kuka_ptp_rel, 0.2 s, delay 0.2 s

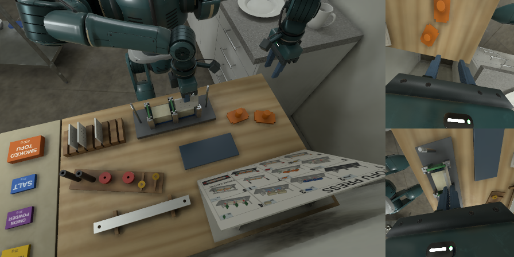R joints 118 7 -107 87 -61 80 -16, 425 36 157, 1 0 -100, 100 0 1, 4. L joints 129 68 -115 106 -74 98 -53, 410 350 181, 0 1 -100, -100 0 0, 42. Torso joints 392. Base. Camera 794 -44 669, -44 12 -89, 28 96 -1

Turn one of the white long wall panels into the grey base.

R: PTP_REL {A1 -0.30, A2 0.14, A3 -0.29, A4 0.49, A5 -0.36, A6 -0.52, A7 0.23}
R: GRIP(0.0)
